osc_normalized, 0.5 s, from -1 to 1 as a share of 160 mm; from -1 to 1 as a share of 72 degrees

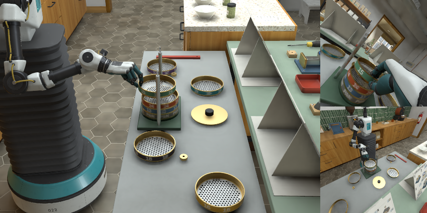R 503 -387 146, 54 -16 -83, 79 -24 56, 1, tips 15 38 124, 24 54 125, 7 53 125, -10 43 56, -22 41 51. Base. Camera 471 -1723 878, 7 84 -54, 99 -10 -2

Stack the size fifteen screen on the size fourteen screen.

[0.086, -0.018, -0.086, -0.012, -0.104, -0.007, 1.00, 0.000, 0.000, 0.000, 0.000, 0.000, 0.000, 0.000, 0.000, 0.000, 0.000, 0.000, 0.000, 0.000, 0.000, 0.000, 0.000, 0.000, 0.000]
